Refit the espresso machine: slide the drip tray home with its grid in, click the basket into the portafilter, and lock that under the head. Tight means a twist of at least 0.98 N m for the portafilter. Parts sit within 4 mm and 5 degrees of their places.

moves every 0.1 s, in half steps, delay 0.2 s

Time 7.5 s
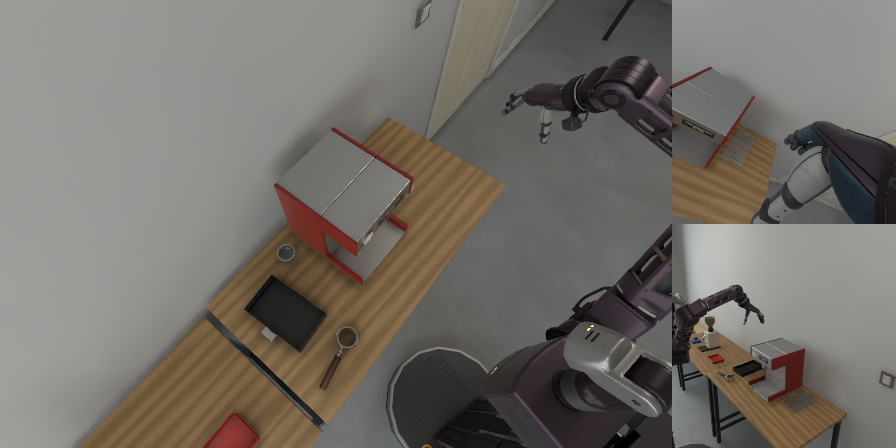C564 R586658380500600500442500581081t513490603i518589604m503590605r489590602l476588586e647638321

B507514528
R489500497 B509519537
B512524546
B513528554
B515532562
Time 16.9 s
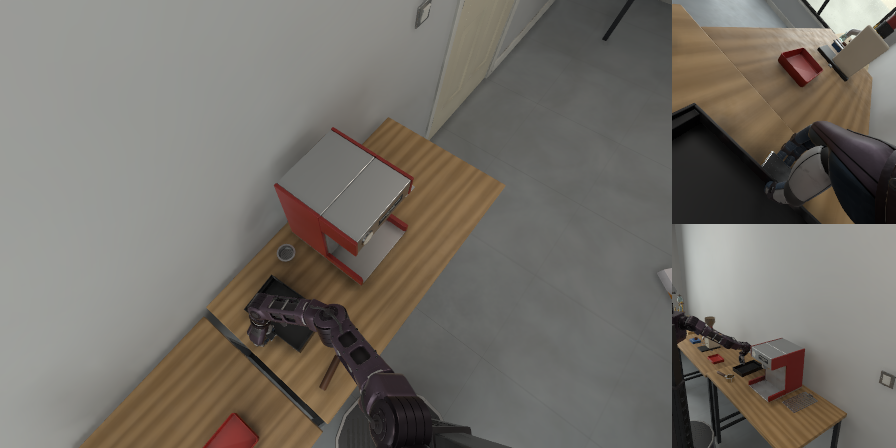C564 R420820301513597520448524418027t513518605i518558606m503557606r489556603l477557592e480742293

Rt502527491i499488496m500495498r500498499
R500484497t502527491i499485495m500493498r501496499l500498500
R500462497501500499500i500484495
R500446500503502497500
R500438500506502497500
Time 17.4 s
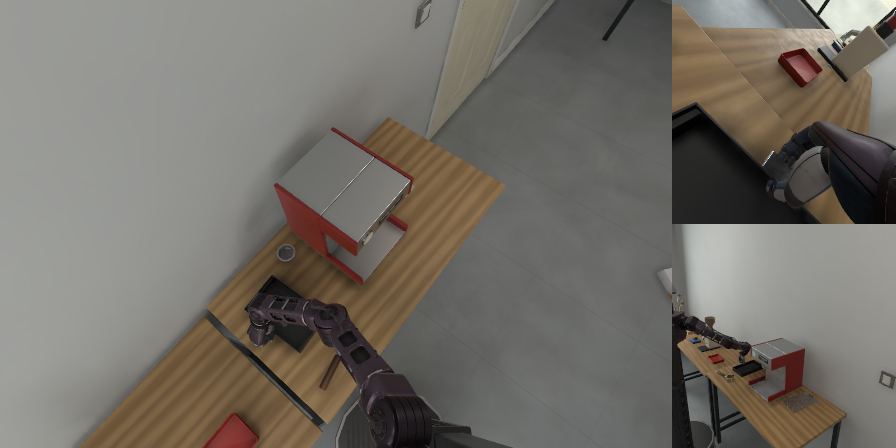C564 R420819301513597520448524418025t513520604i517558605m503558604r489556602l477555592e481742294

R501448499
R501474499
hold
hold
hold
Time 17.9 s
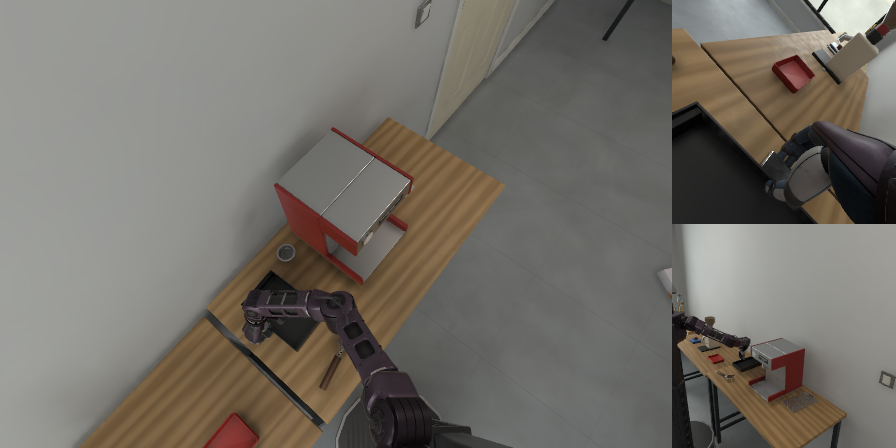C564 R420807301514596522447526419025t514520604i518558605m503557604r490555602l477553592e485736300

R514494483501490499500
R527490467501482499500
R541486453503474497500
R551484441501468499500
R555484434501464499500
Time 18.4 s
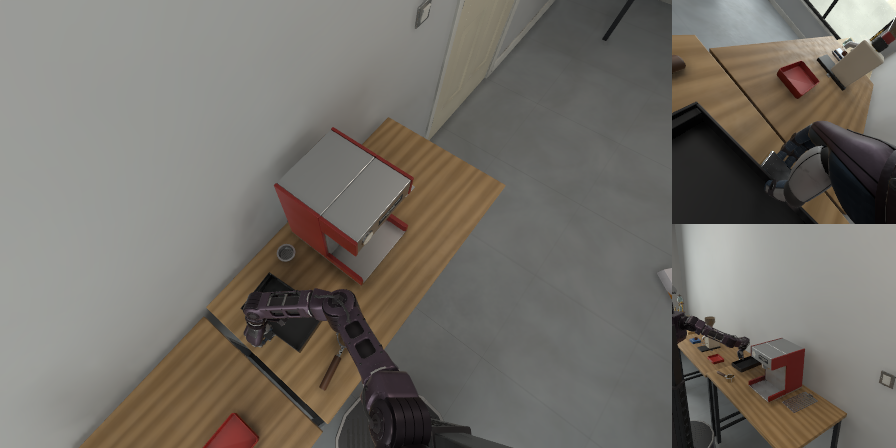C564 R423806298513596523453527416025t514520604i518557605m503557604r490555602l477553592e487736301

R555484434501464499500
R555484434501464499500
R555484434501462499500t500526491m501494499r500497499
R555484434501462499500
R555484436501464499500
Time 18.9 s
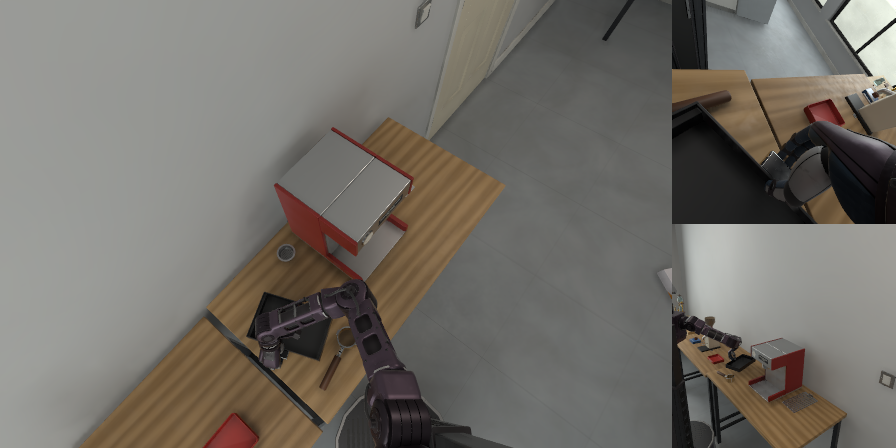C564 R436803282505596527482528406025t514520604i518558605m503557604r490555602l477553592e496732306

R548486443501468499500
R537490455501476499500
R521492473501486499500
hold
hold
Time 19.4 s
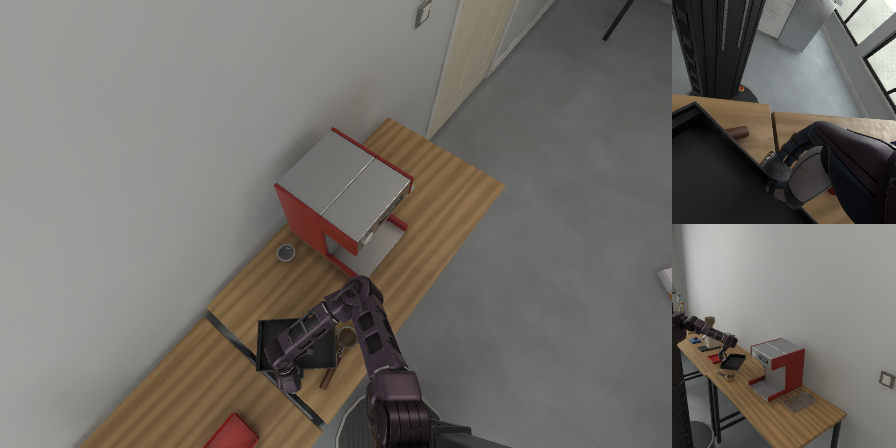C564 R449799267497596528511528405025t513520604i518557605m504557605r490556602l477553592e499730308

hold
hold
hold
B497499501
B493496504
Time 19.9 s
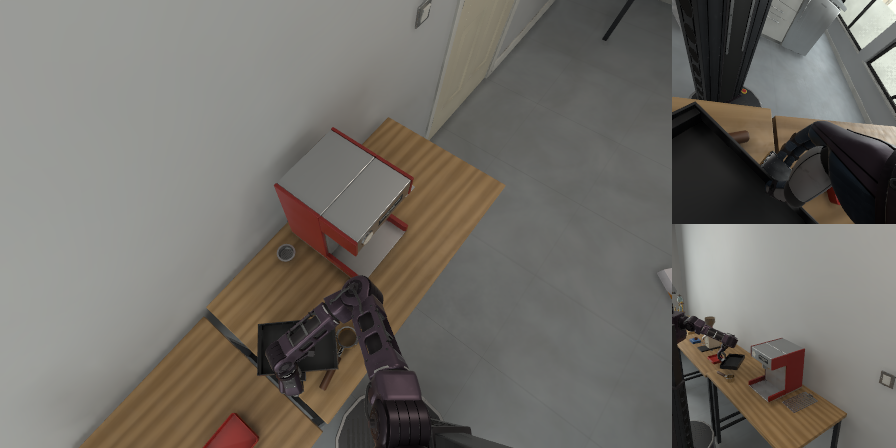C564 R450799266497596528513528405025t513520604i518557605m504557605r490556602l477553592e499730308

B487493507
B481491510
B476489513
B471486516
B467483519
